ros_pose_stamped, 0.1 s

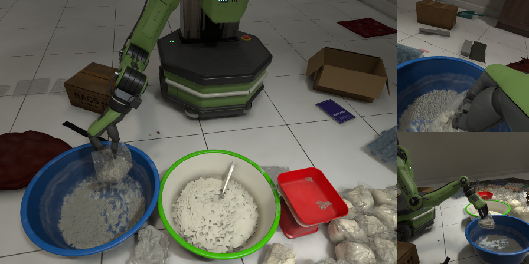R 556 -447 215, 35 7 -93, 12 -99 -3, 0, tips 17 37 125, 19 52 126, 4 46 124, -12 47 122. Camera 1076 -323 794, -69 18 -70, 20 98 5
pose: {position: {x: 0.5563, y: -0.4473, z: 0.2154}, orientation: {x: -0.982, y: -0.056, z: -0.181, w: 0.027}}
gripper: {position: 0.0000}
thumb: {thumb_x: 0.0167, thumb_y: 0.0367, thumb_z: 0.1253}
index: {index_x: 0.0185, index_y: 0.0516, index_z: 0.1257}
middle: {middle_x: 0.0042, middle_y: 0.0462, middle_z: 0.1240}
ring: {ring_x: -0.0123, ring_y: 0.0472, ring_z: 0.1219}

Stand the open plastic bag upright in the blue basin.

pose: {position: {x: 0.5547, y: -0.4509, z: 0.1742}, orientation: {x: -0.980, y: -0.077, z: -0.180, w: 0.031}}
thumb: {thumb_x: 0.0176, thumb_y: 0.0620, thumb_z: 0.1152}
index: {index_x: 0.0194, index_y: 0.0352, index_z: 0.1196}
middle: {middle_x: 0.0051, middle_y: 0.0424, middle_z: 0.1223}
ring: {ring_x: -0.0123, ring_y: 0.0476, ring_z: 0.1219}
